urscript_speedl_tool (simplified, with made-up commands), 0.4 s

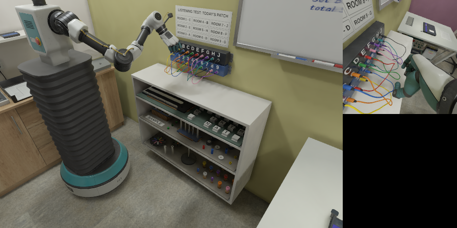R 15 452 1294, 19 93 31, 67 11 -73, 29, tips 16 17 107, 16 77 108, 6 44 74, -10 41 65, -22 40 58. Base. Camera 1549, -2 58 81, 100 3 0

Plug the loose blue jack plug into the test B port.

speedl(in_tool([-0.027, 0.001, -0.028, -0.03, -0.06, -0.04]), a=5)
rq_move(179)
set_thumb([0.000, 0.000, 0.000])
set_index([0.000, 0.000, 0.000])
set_middle([0.000, 0.000, 0.000])
set_ring([0.000, -0.003, 0.002])
set_little([0.002, -0.003, 0.003])
set_base([0.000, 0.000, 0.000])
